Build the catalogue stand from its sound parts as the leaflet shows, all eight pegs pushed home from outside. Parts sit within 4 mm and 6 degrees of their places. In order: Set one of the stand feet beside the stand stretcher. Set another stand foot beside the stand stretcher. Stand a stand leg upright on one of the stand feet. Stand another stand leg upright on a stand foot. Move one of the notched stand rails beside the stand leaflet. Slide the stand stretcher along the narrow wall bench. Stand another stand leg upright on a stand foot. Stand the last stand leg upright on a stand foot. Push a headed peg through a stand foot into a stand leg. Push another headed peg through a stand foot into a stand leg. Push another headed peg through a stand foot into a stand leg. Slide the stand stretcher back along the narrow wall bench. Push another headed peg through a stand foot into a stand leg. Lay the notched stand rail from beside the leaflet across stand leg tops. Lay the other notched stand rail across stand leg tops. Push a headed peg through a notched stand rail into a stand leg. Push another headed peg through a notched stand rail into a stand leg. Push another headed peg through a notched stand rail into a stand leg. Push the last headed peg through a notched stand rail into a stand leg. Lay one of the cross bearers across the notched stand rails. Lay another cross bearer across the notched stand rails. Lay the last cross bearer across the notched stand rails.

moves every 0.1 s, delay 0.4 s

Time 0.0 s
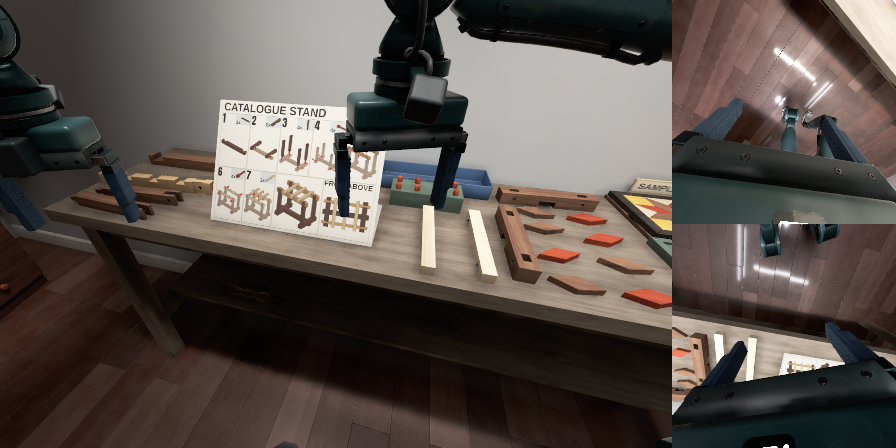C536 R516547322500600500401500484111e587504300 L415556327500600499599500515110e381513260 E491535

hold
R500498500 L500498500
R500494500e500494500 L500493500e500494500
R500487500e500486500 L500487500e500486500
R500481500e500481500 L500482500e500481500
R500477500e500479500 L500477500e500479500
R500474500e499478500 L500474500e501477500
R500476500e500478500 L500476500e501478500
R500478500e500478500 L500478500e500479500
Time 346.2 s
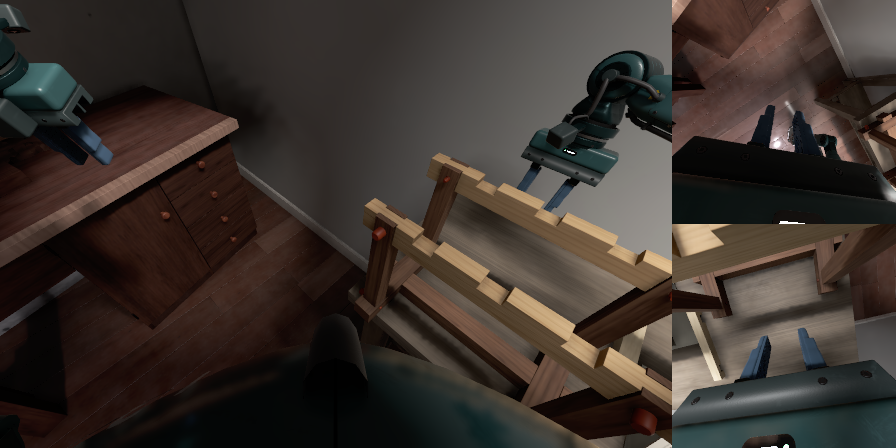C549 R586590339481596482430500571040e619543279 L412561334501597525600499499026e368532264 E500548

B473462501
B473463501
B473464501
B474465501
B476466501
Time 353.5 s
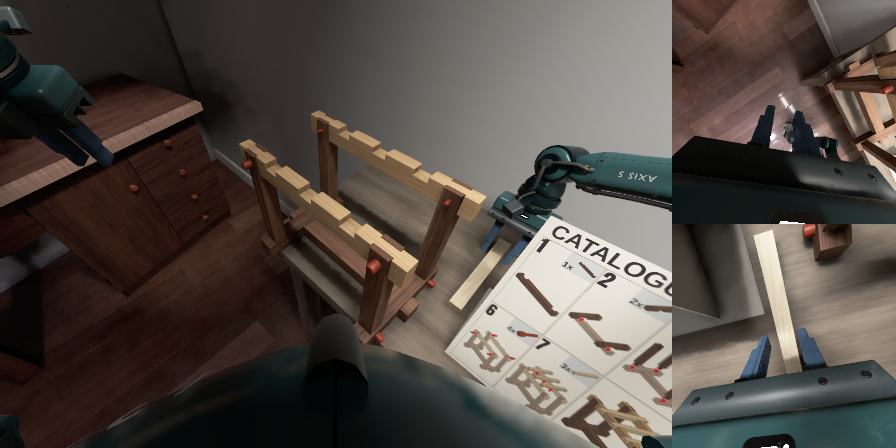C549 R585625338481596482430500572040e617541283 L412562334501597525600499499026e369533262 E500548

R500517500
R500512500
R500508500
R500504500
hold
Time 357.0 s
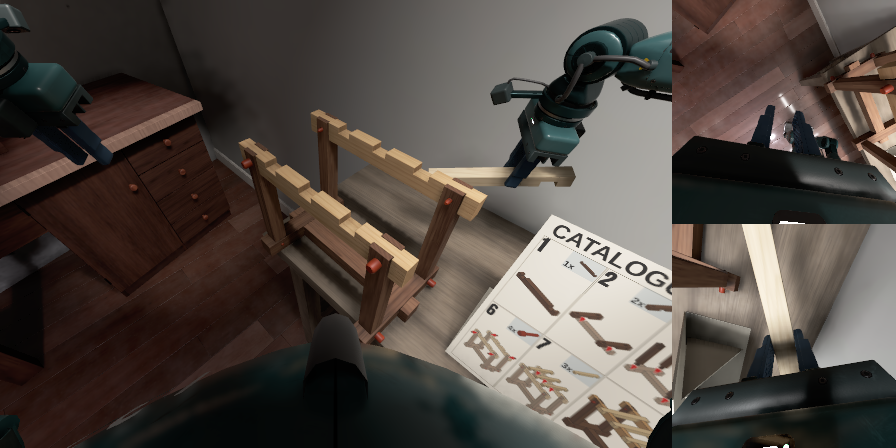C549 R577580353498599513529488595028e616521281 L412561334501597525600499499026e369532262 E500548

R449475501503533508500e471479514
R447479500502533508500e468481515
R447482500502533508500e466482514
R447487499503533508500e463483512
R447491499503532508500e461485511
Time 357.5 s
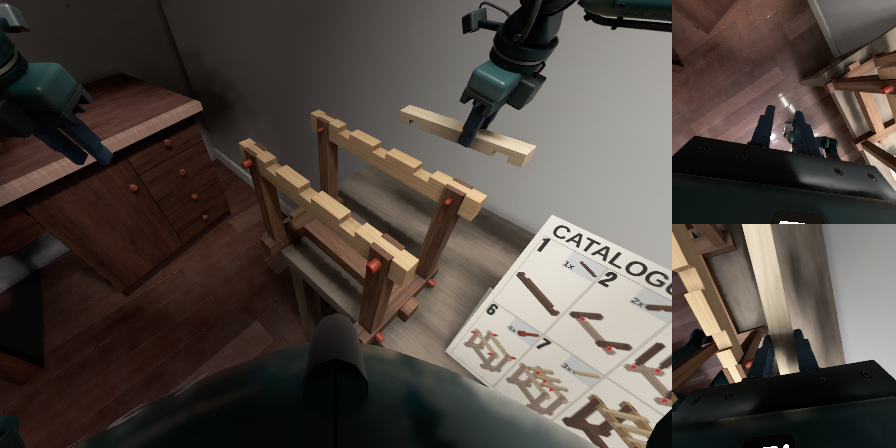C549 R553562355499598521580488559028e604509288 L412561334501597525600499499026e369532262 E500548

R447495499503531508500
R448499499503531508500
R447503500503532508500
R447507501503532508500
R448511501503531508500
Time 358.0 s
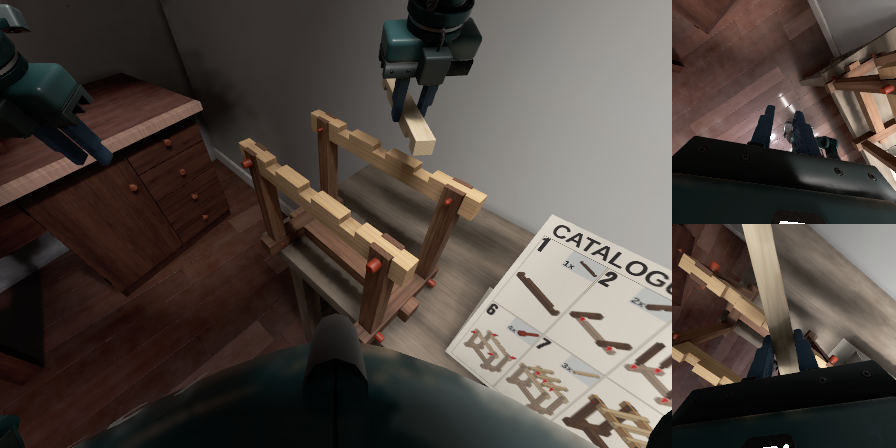C549 R524554355499597526600500501028e584499295 L412561334501597525600499499026e369532262 E500548

R455513501503527507500
R465513501503521505500
R478513501502514503500
R489513500501507502500
R496510500501503501500
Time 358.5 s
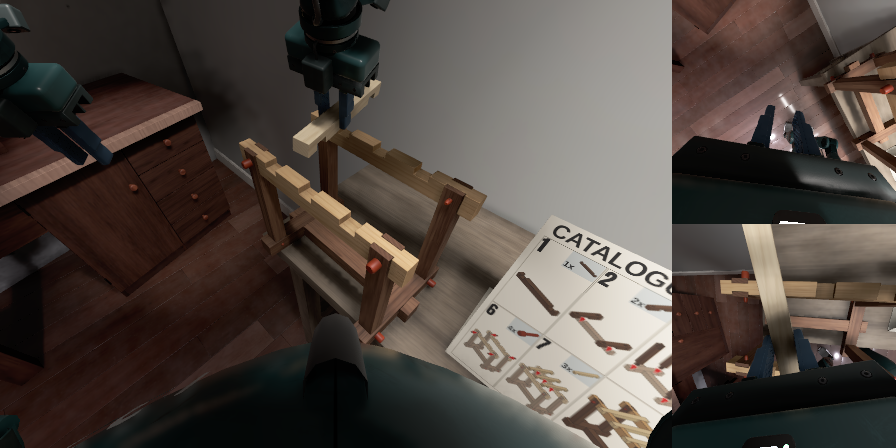C549 R495557354503595530583515446028e558497300 L412561334501597525600499499026e369532262 E500548

R499505500
R500502500
hold
R501501500
hold
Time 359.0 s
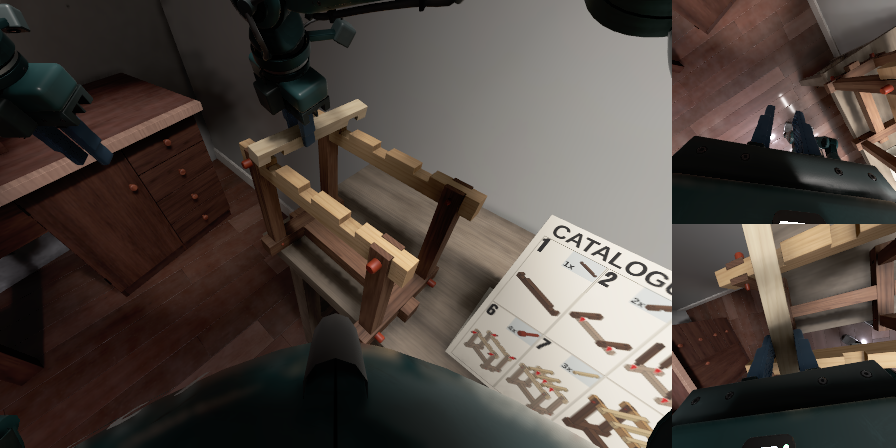C549 R484564354505595532566521428028e546500301 L412561334501597525600499499026e369532262 E500548

hold
hold
R499503499
R499506499
R499507499
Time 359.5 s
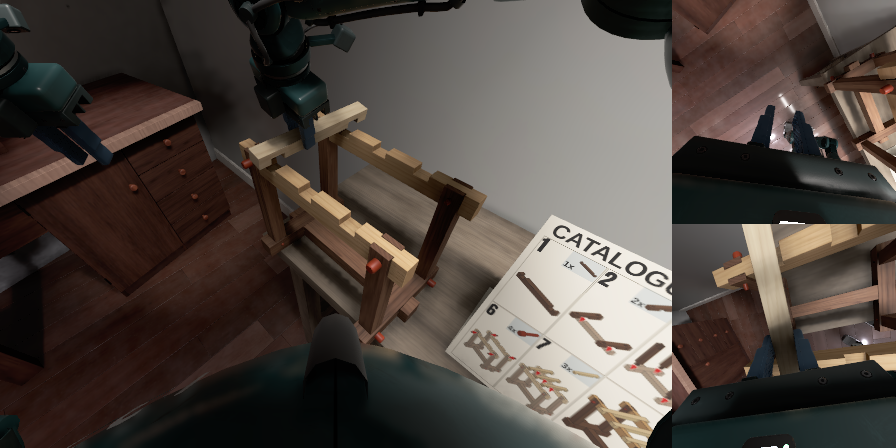C549 R484565355505595532566521428028e547501302 L412561334501597525600499499026e369532262 E500548

R500506500
R501504499
R502501498
R502500498e500496498
R502500498
R502500499
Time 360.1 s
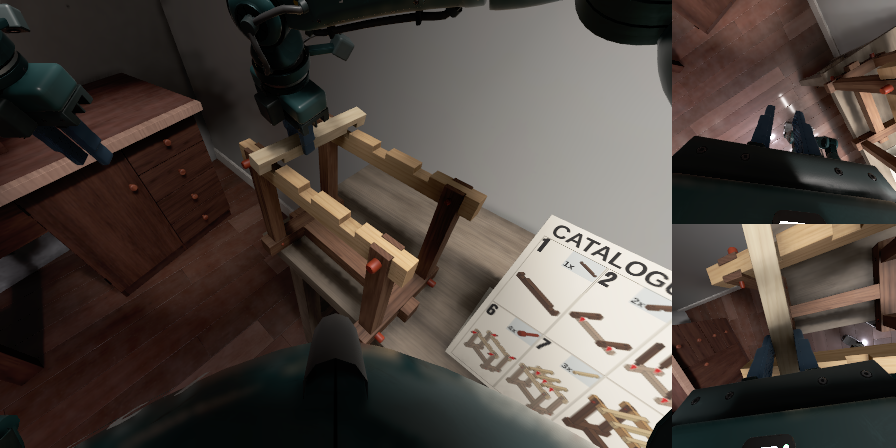C549 R483567354505595532566521428028e546502302 L412561334501597525600499499026e369532262 E500548

R503500501
R503500502
R502500502
hold
R499500499
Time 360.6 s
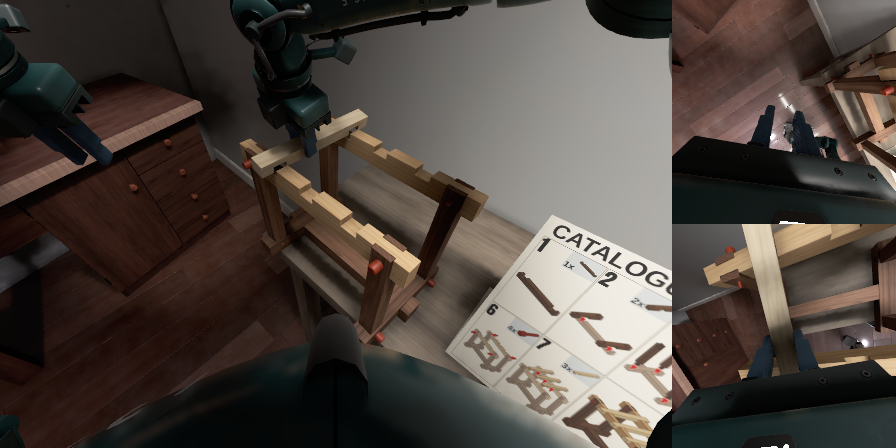C549 R484568354505595532567521428028e547501302 L412561334501597525600499499026e369532262 E500548

R498500498
R498500498499500499500
R499502499494500494500
R499504501489501490500
R499505501488501488500
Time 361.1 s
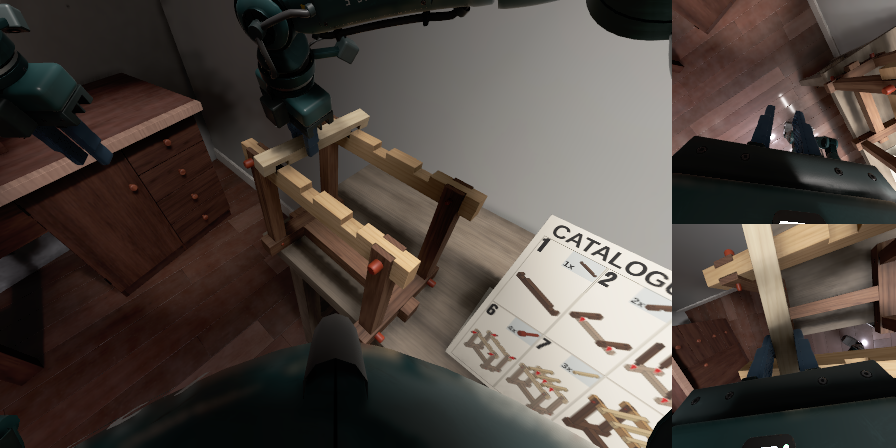C549 R485568354505595532566521428028e547501302 L412561334501597525600499499026e369532262 E500548

R499504500488500487500
R499502500487500487500
R499502500488500489500
R498501500493499493500e473529497
R498501501e489522502
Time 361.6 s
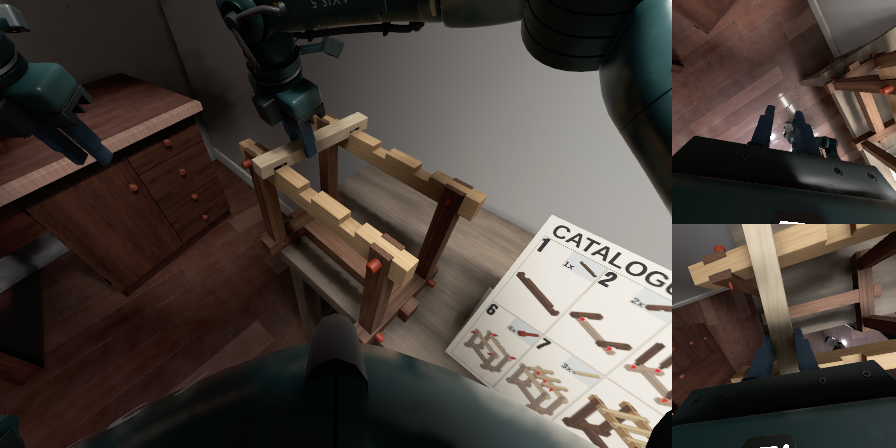C549 R484569354515597521567505426028e537507303 L412561334501597525600499499026e369532262 E500548

R498501502500499499500e497521503
R499501502e501520504
R499502503504500504500e521512512
R500503502509501509500
R501504501510500510500
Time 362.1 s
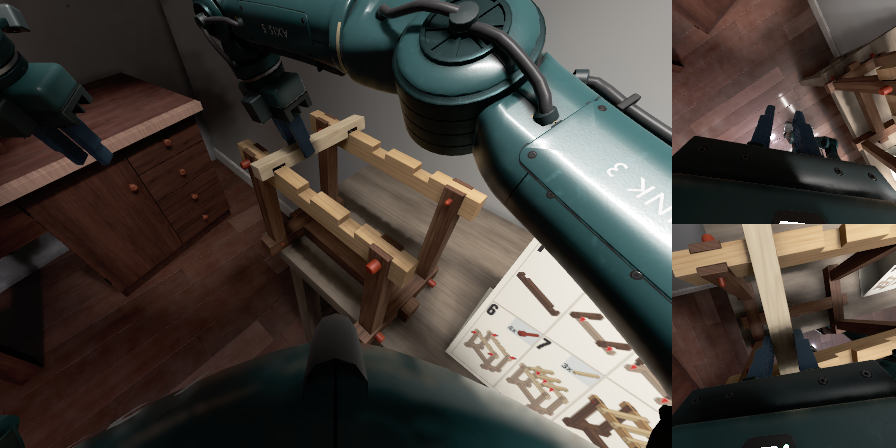C549 R484571354533594502566479428028e521522302 L412561334501597525600499499026e369532262 E500548

R501506499508500508500
R499506499505500506500
R500506498
R501505498
hold
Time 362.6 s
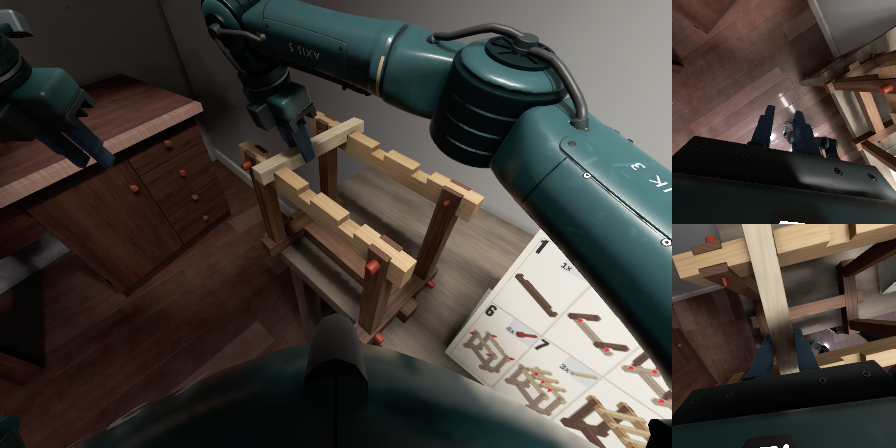C549 R484573355524596513568493427028e534528308 L412562334501597525600499499026e369533262 E500548

hold
R500503500499500499512
hold
hold
hold
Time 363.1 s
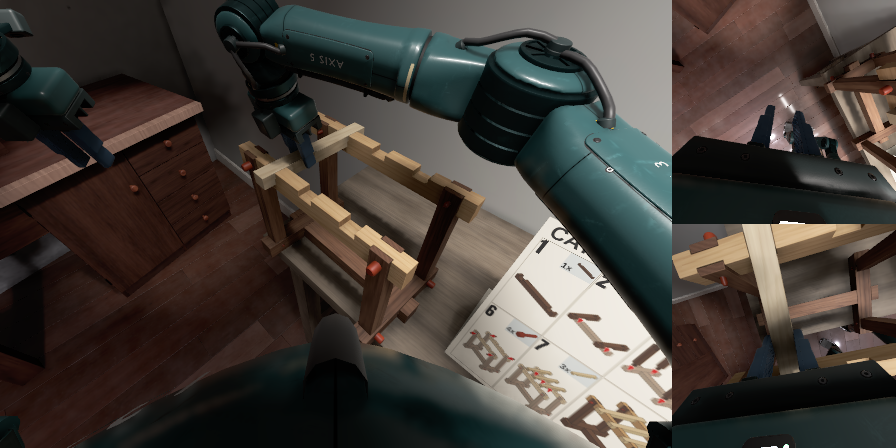C549 R484575355518597517568500427028e540529310 L412562334501597525600499499026e369533262 E500548

R500498500
R500496499
R498491498
R497483497
R495476497501500500500
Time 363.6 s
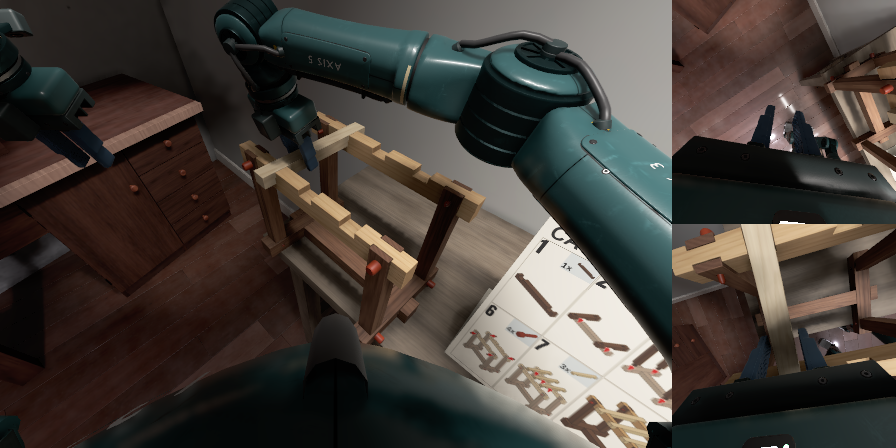C549 R484576355519597517568499427040e539530310 L412562334501597525600499499026e369533262 E500548

R495471497
R495472497
R497481498e495484495
R499492499e500488496
R500500499500500501500
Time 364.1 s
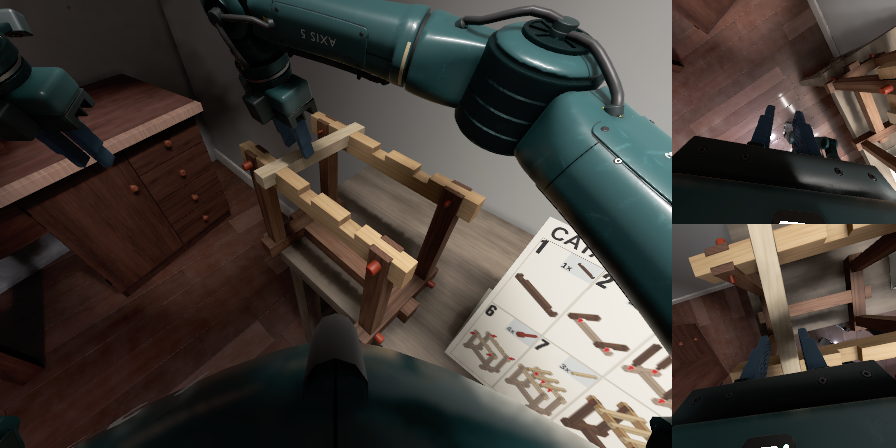C549 R482567353519597517568500427040e538526309 L412562334501597525600499499026e369533262 E500548

R501505499
hold
R500502500
hold
hold
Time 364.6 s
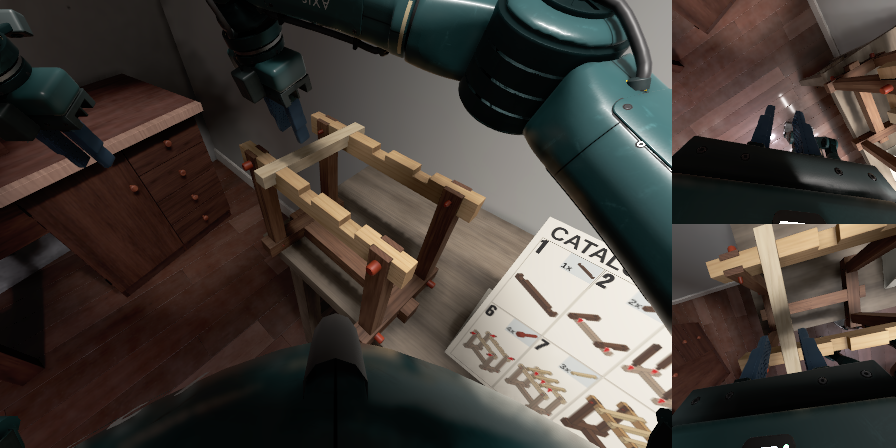C549 R481561352518597517568500427040e536520307 L412562334501597525600499499026e369533262 E500548

B500500499
B499501493
B498502483
B497502472
B496503461
B495504451
B494505443
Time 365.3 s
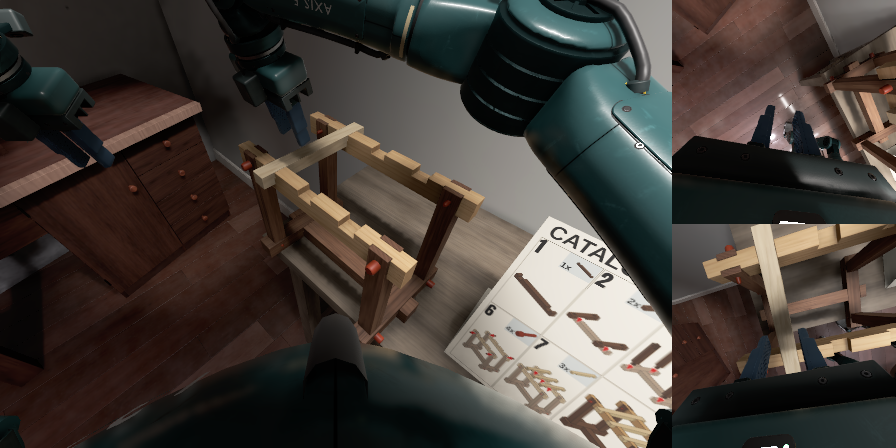C549 R481562352518597517568500427040e537520307 L412562334501597525600499499026e369533262 E500548

B494505436
B493506430
B493506425
B492507423
B492507422
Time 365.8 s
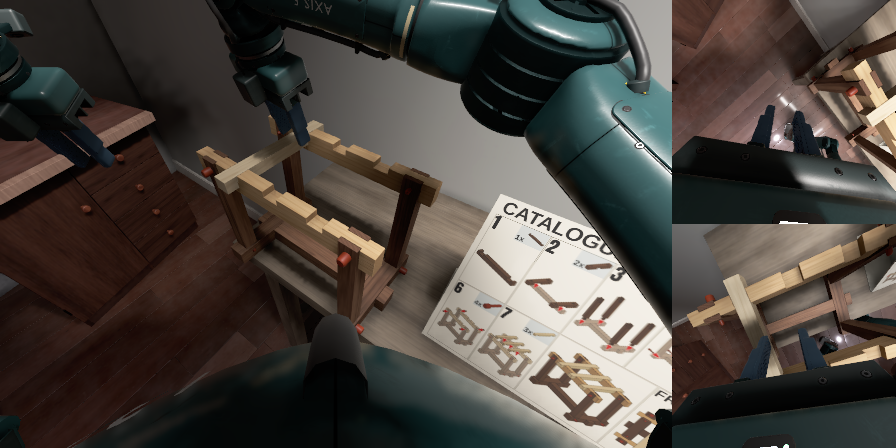C549 R481562352518597518568500427040e537520308 L412562334501597525600499499026e369533262 E500548

B492507423
B493506427
B493506430
B494505436
B495505443
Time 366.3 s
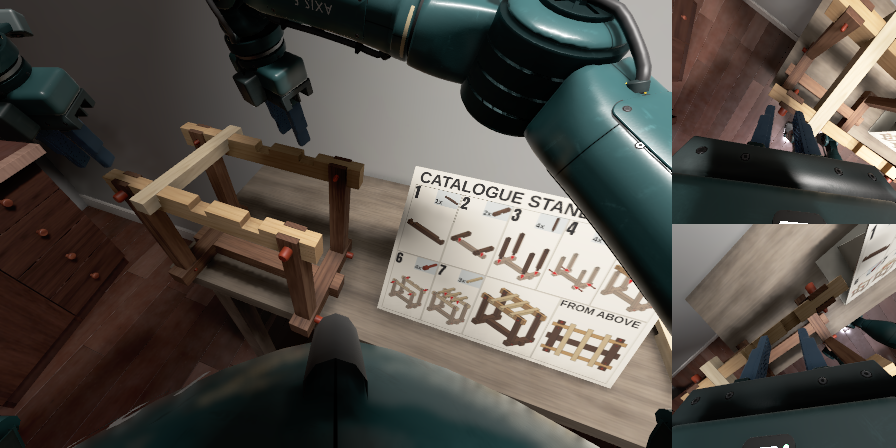C549 R481562352518597517568500427040e537520308 L412562334501597525600499499026e369533262 E500548

B495504451
B496503461
B497502472
B498501483
hold
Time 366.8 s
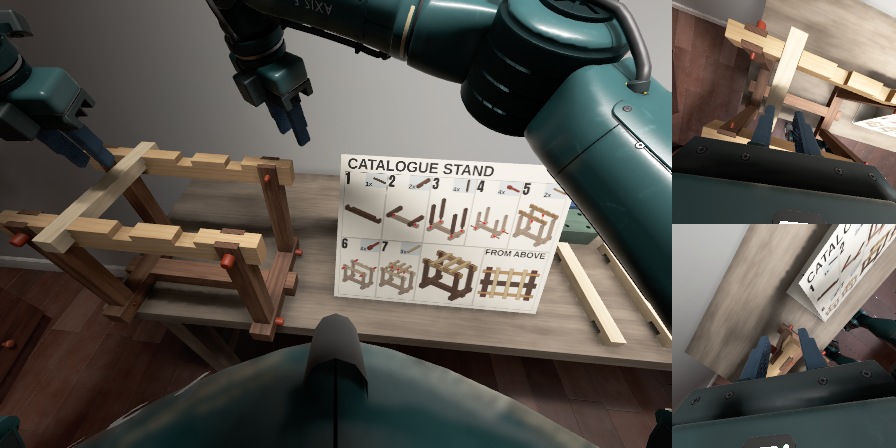C549 R481562352518597518568500427040e537520308 L412562334501597525600499499026e369533262 E500548

hold
hold
hold
hold
R506500498500499500500
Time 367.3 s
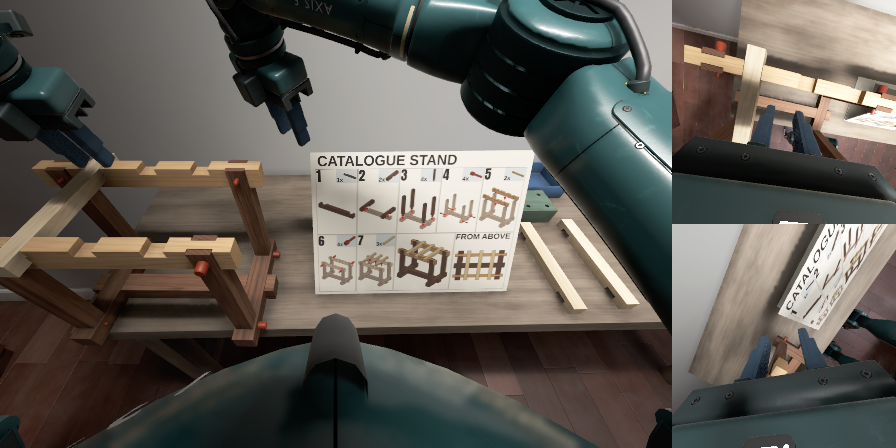C549 R481562352518597517568500427040e537520308 L412562334501597525600499499026e369533262 E500548

R514499495
R526499491499497500500
R536499487499495501500e546491504
R545501484498495501500e556490500
R551502483498495500500
